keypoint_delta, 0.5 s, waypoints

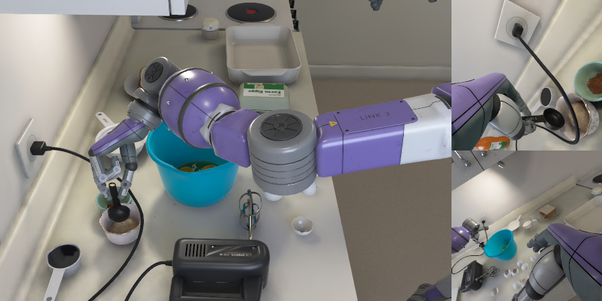R 361 375 974, -33 57 -75, -81 24 54, 96, tips 15 -12 123, 21 106 124, 4 106 125, -13 107 122. L -199 612 645, 5 83 -55, 99 4 15, 0, tips 15 -36 124, 16 -59 125, 6 -43 66, -10 -43 56. Camera 1659, 0 62 78, 100 0 0

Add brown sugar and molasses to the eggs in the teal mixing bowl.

R500500500 L497552534504464458504463458t501487495i502512495m500499499r500500500
